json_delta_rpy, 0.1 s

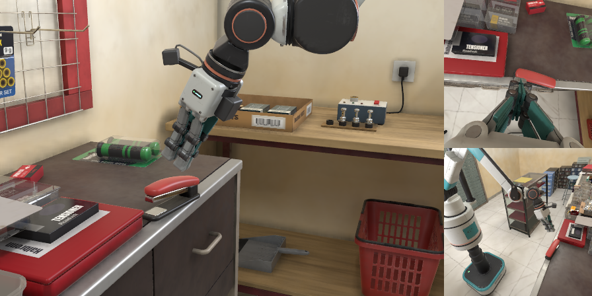R 762 166 1037, 49 -7 -87, -15 -99 0, 0. Camera 423 865 1261, 34 -90 -27, -94 -35 1

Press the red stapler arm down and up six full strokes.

{"arm": {"position": {"x": 16.7, "y": -6.5, "z": -5.8}}}
